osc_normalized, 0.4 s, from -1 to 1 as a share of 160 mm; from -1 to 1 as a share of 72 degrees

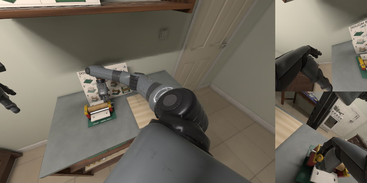R 574 -286 131, 0 1 -100, -76 65 0, 29, tips 17 24 123, 26 70 125, 6 69 125, -13 40 66. L 605 60 430, 0 0 -100, -100 0 0, 96, tips 17 13 122, 29 -106 123, 6 -107 125, -18 -107 121. Base. Head -53 47. Camera 100 -62 711, 41 -54 -73, -80 -61 0

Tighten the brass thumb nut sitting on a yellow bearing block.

[0.000, 0.000, 0.000, 0.000, 0.000, 0.000, 0.39, 0.000, 0.000, 0.000, 0.000, 0.000, 0.000, 0.000, 0.000, 0.000, 0.000, 0.000, 0.000, 0.000, 0.000, 0.000, 0.000, 0.000, 0.000, -1.00, 0.000, 0.000, 0.000, 0.000, 0.000, 0.000, 0.000, 0.000, 0.000, 0.000, 0.000, 0.000, 0.000, 0.000, -0.001, 0.000, 0.000]
